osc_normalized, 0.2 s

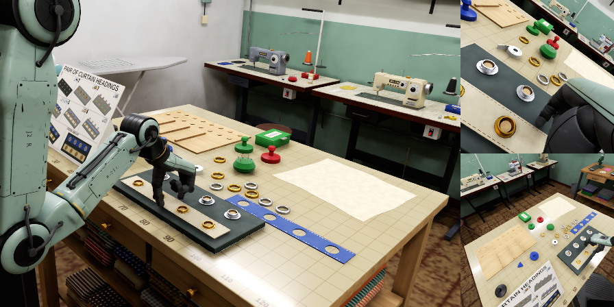R 200 341 44, -5 3 -100, 51 86 0, 30, tips 19 22 149, 19 91 150, 8 52 88, -13 49 79. Base. Camera 540 -622 595, -18 91 -37, 97 22 7

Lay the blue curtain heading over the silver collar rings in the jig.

[0.000, 0.000, 0.000, 0.000, 0.000, 0.000, 0.46, 0.000, 0.000, 0.000, 0.005, -0.007, -0.002, 0.000, 0.000, 0.000, 0.000, 0.000, 0.000, 0.000, 0.000, 0.000]
